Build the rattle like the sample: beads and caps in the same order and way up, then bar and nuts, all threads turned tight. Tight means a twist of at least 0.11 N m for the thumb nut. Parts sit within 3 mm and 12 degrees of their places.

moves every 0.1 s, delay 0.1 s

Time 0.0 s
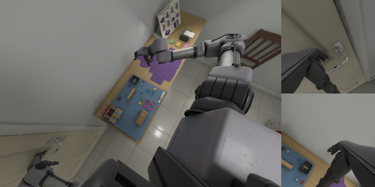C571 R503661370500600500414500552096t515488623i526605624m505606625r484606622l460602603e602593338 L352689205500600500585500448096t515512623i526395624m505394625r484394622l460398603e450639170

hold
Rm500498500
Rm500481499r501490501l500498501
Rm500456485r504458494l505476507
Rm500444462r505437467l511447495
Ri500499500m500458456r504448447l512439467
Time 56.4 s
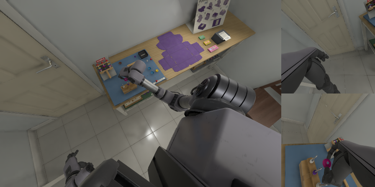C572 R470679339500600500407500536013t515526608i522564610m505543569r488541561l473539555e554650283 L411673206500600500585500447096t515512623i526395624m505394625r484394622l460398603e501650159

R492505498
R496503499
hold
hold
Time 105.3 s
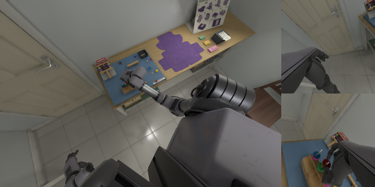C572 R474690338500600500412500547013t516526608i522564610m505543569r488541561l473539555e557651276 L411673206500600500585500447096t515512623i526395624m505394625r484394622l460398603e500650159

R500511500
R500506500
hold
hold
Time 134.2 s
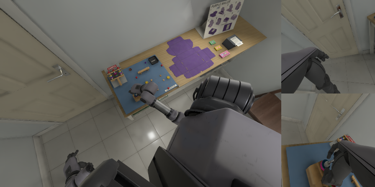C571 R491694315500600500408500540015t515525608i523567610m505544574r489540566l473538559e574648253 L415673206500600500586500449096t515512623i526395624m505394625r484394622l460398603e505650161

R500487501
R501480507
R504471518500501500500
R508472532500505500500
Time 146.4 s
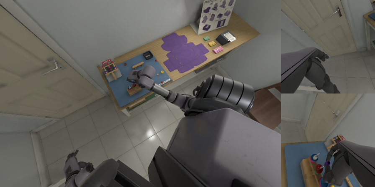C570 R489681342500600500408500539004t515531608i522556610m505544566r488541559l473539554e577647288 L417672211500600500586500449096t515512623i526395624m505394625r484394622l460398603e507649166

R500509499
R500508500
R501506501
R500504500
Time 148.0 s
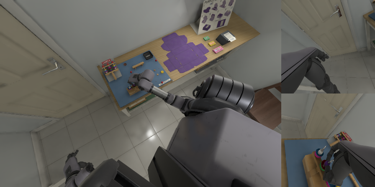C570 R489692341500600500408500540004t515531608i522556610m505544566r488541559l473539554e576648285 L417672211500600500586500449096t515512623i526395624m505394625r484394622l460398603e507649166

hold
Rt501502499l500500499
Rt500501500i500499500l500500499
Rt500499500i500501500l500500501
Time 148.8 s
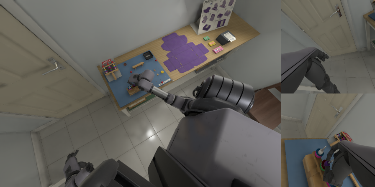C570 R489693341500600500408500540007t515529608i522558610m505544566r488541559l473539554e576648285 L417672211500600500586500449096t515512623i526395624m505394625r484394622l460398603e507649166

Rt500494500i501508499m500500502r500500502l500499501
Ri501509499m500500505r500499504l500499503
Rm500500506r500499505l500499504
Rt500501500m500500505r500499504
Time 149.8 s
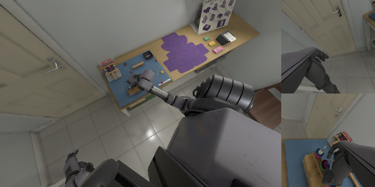C570 R489692341500600500408500540015t515525608i523568609m505544574r489540566l473538559e576648285 L417672211500600500586500449096t515512623i526395624m505394625r484394622l460398603e507649166

R500498500
R500494500
R500490500
R501485501
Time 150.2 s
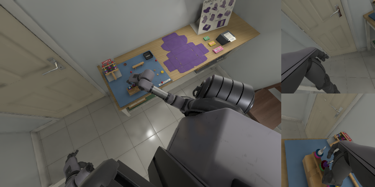C570 R489691341500600500408500540015t515525608i523568609m505544574r489540566l473538559e576648285 L417672211500600500586500449096t515512623i526395624m505394625r484394622l460398603e507649166

R507475502
R515469504500502500500
R530478508500509500500
R542491510500517500500
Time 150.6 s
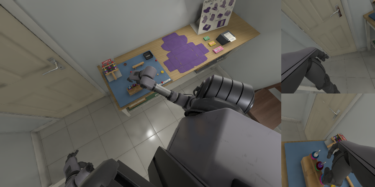C570 R493680343500600500409500542015t515525608i523568609m505544574r489540566l473538559e586644291 L417672211500600500586500449096t515512623i526395624m505394625r484394622l460398603e507649166

R549504511500521500500
R548514512500522500500
R547521512500522500500
R546524511500522500500
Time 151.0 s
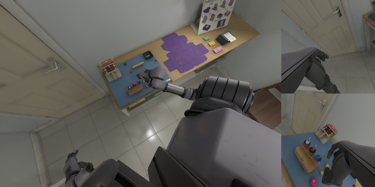C570 R511682347500600500424500565015t515525608i523568609m505544574r489540566l473538559e603635295 L417672211500600500586500449096t515512623i526395624m505394625r484394622l460398603e507649166

R545525511500522500500
R545525511500522500500
R545525511500523500500
R545526511500523500500
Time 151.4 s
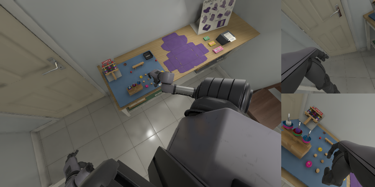C570 R533693353500600500452500588015t515525608i523568609m505544574r489540566l473538559e617624295 L417672211500600500586500449096t515512623i526395624m505394625r484394622l460398603e507649166

R545526511500523500500
R544524511501522500500
R545524512501522500500
R545522511500522500500
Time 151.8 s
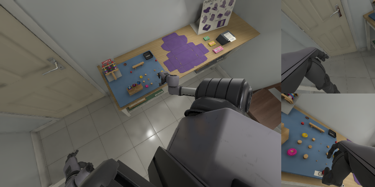C570 R550703357500600500480500598015t515525608i523568609m505544574r489540566l473538559e620621295 L417672211500600500586500449096t515512623i526395624m505394625r484394622l460398603e507649166

R547521512500523499500
R547519512500522499500
R543514510500519500500
R539510510500515500500
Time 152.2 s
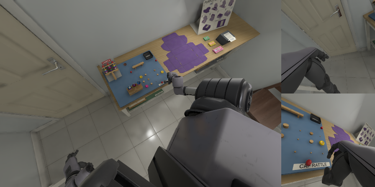C570 R573713363500600500516500599015t515525608i523568609m505544574r489540566l473538559e622617297 L417672211500600500586500449096t515512623i526395624m505394625r484394622l460398603e507649166

R529506507500509499500
R519503505
R511501503
R507500501
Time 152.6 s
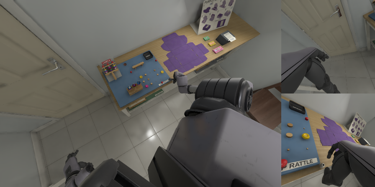C570 R584715366500600500527500596015t515525608i523568609m505544574r489540566l473538559e624614299 L417672211500600500586500449096t515512623i526395624m505394625r484394622l460398603e507649166

R503500500
hold
hold
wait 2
R497507501
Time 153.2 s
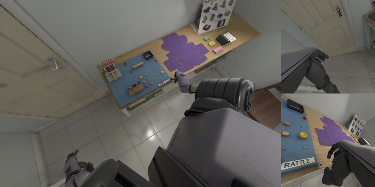C570 R585715366500600500527500596015t515525608i523568609m505544574r489540566l473538559e624614300 L417672211500600500586500449096t515512623i526395624m505394625r484394622l460398603e507649166

R495514502
R495517502
R497516501
R498513500
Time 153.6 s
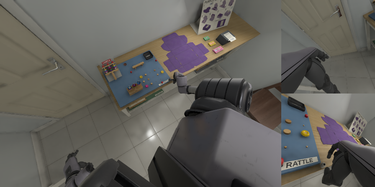C570 R584720366500600500527500596015t515525608i523568609m505544574r489540566l473538559e620619297 L417672211500600500586500449096t515512623i526395624m505394625r484394622l460398603e507649166

R499511500
R500508500
R501504501
hold
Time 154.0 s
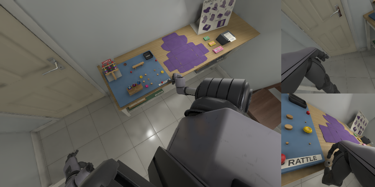C570 R583725366500600500527500596015t515525608i523568609m505544574r489540566l473538559e617624295 L417672211500600500586500449096t515512623i526395624m505394625r484394622l460398603e507649166

hold
R499500500
hold
Rt501501500i500499500
Rt500504500i499495500
hold
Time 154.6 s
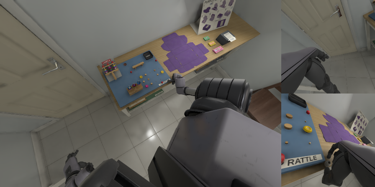C570 R583725367500600500527500596014t515526608i523566609m505544574r489540566l473538559e617624295 L417672211500600500586500449096t515512623i526395624m505394625r484394622l460398603e507649166

Rt500504500i500495500
Ri499495500
hold
Rt500502500i499495500
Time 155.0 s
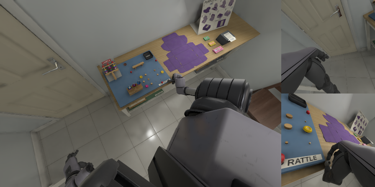C570 R583725367500600500527500596007t515530608i522560609m505544574r489540566l473538559e617624295 L417672211500600500586500449096t515512623i526395624m505394625r484394622l460398603e507649166

Rt500503500i500495500
Rt500503500i500495500
Rt500501499i500499499
Rt501502498i500498498m500500497r500500497l500500498
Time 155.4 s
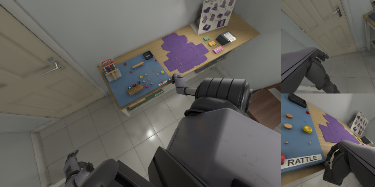C570 R583725367500600500527500596004t515531609i522557610m505544574r489540566l473538559e617624295 L417672211500600500586500449096t515512623i526395624m505394625r484394622l460398603e507649166

R500498500
R500494500t501505499i500496499m500500497r500500497l500500497
R500489500m500500497r500500497
R498484499i500496498m500500497l500500498
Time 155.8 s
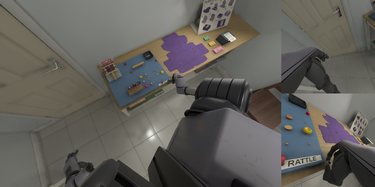C570 R583723367500600500527500596003t515532608i522557610m505544570r489540562l473538557e618622296 L417672211500600500586500449096t515512623i526395624m505394625r484394622l460398603e507649166

R488475498500498500500m500500497r500501497l500500498
R477469496500495500500
R466467494500486500500
R458469492500478500500m500500499r500501499l500501499
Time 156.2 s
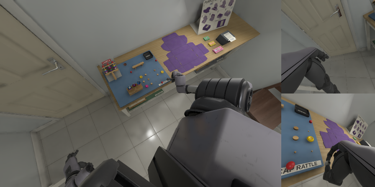C570 R576712365500600500521500598003t515532608i522557610m505544568r488541560l473538555e622617299 L417672211500600500586500449096t515512623i526395624m505394625r484394622l460398603e507649166

R454472491500473500500
R453475491500473501500
R451476491500472501500
R451478492499472500500
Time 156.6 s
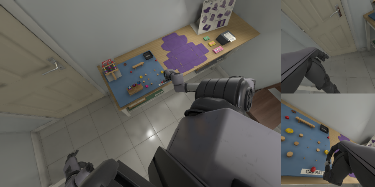C570 R557700361500600501482500598003t515532608i522557610m505544567r488542559l473539554e624612303 L417672211500600500586500449096t515512623i526395624m505394625r484394622l460398603e507649166

R450479491499472500500
R450480491500473501500
R450481491500473501500
R449481490500472500500
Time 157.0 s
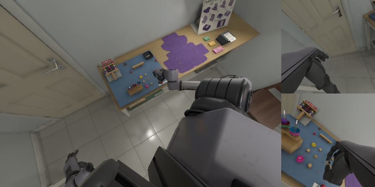C570 R535691357500600500445500583003t515532608i522557610m505544567r488542559l473539554e621615306 L417672211500600500586500449096t515512623i526395624m505394625r484394622l460398603e507649166

R448481490500472500500
R450482491500472500500
R453483492500474500500
R458485492500477500500
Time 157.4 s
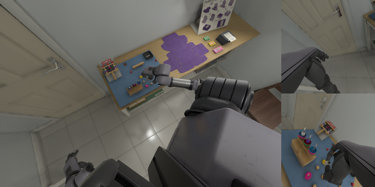C570 R513684353500600500416500554003t515532608i522557610m505544567r488542559l473539554e610625307 L417672211500600500586500449096t515512623i526395624m505394625r484394622l460398603e507649166

R468489494500486500500
R480494496500495500500
R489497498
R493498499
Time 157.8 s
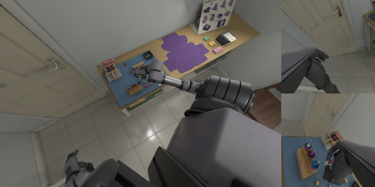C570 R501679351500600500408500539003t515532608i522557610m505544567r488542559l473539554e597635306 L417672211500600500586500449096t515512623i526395624m505394625r484394622l460398603e507649166

R497499500
hold
hold
hold
hold
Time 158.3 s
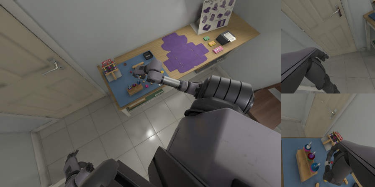C570 R500679351500600500408500539003t515532608i522557610m505544567r488542559l473539554e595637305 L417672211500600500586500449096t515512623i526395624m505394625r484394622l460398603e507649166

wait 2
R498501495
R497502491
R497502490
R498502493
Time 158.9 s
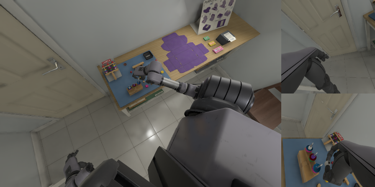C570 R499680348500600500408500539003t515532608i522557610m505544567r488542559l473539554e594638302 L417672211500600500586500449096t515512623i526395624m505394625r484394622l460398603e507649166

R499503496
R499505498
R500506499
R500507500
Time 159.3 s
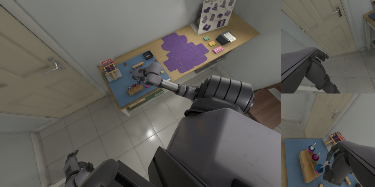C570 R499681347500600500408500539003t515532608i522557610m505544567r488542559l473539554e592640299 L417672211500600500586500449096t515512623i526395624m505394625r484394622l460398603e507649166

R500508500
R500509500
R500508500
R500506500
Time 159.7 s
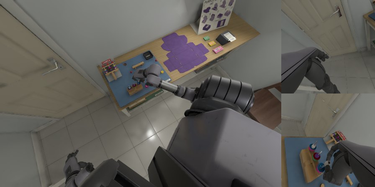C570 R499685347500600500408500539003t515532608i522557610m505544567r488542559l473539554e591641297 L417672211500600500586500449096t515512623i526395624m505394625r484394622l460398603e507649166

R500503500
hold
R500501500
hold
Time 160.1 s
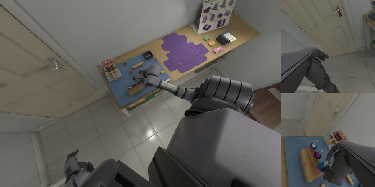C570 R499686347500600500408500539003t515532608i522557610m505544567r488542559l473539554e591641296 L417672211500600500586500449096t515512623i526395624m505394625r484394622l460398603e507649166

hold
hold
R500508500
R500516500
R500516500
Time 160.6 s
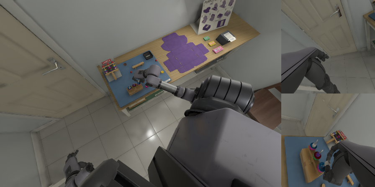C570 R499687347500600500408500539003t515532608i522557610m505544567r488542559l473539554e590642295 L417672211500600500586500449096t515512623i526395624m505394625r484394622l460398603e507649166

R500511500
hold
R500502500
hold
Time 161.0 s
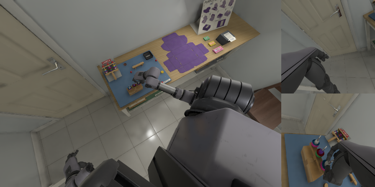C570 R499693346500600500408500539003t515532608i522557610m505544567r488542559l473539554e589643293 L417672211500600500586500449096t515512623i526395624m505394625r484394622l460398603e507649166

hold
Rt501502499i500496498
Rt500501500i500499500
Rt500499500i500501500
hold
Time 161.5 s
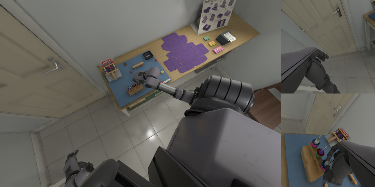C570 R499693347500600500408500539004t515531609i522557610m505544567r488542559l473539554e589643293 L417672211500600500586500449096t515512623i526395624m505394625r484394622l460398603e507649166

Rt500499500i500501500
Rt500499500i500501500
Rt500497500i500503500
Rt500494500i501508500m500500502r500499502l500500502
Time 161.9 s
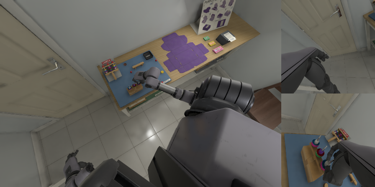C570 R499693346500600500408500539006t515530609i522559610m505544567r488542559l473539554e589643293 L417672211500600500586500449096t515512623i526395624m505394625r484394622l460398603e507649166

Rt500491500i501511500m500500505r500499504l500499503
Rt500490500i501512499m500500506r500499505l500499504
Rt500493501r500499505l500499503
Rt500498500m500500503l500500502
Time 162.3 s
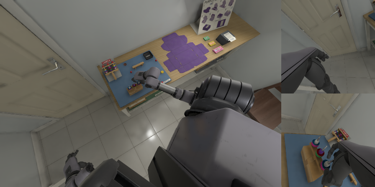C570 R499693347500600500408500539020t515522609i523570610m505543571r489541562l473538557e589643293 L417672211500600500586500449096t515512623i526395624m505394625r484394622l460398603e507649166

Ri500501500
Rr500500501l500500501
R500499500
hold
hold
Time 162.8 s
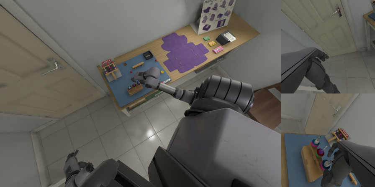C570 R499692347500600500408500539024t515519609i523573609m505543574r489540566l473538559e589643293 L417672211500600500586500449096t515512623i526395624m505394625r484394622l460398603e507649166

R500497500
R500494501
R501491503
R502490507
